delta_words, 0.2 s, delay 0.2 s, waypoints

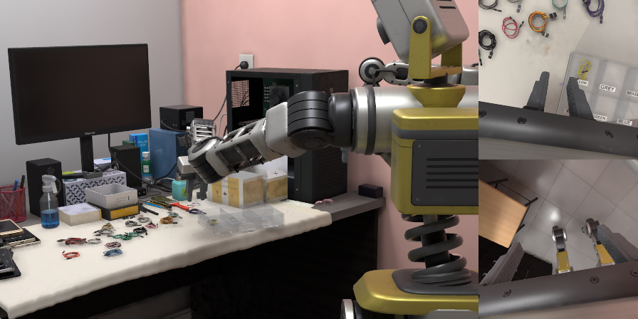R 309 304 1536, 0 100 0, 100 0 -7, 110. L -130 446 1755, -14 93 34, 93 0 38, 27. Camera 544, 0 19 98, 100 2 0

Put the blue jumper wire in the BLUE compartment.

R right 0 L left 36 down 3 near 37 tipnear 2 ccw 1 tipright 1 open 7
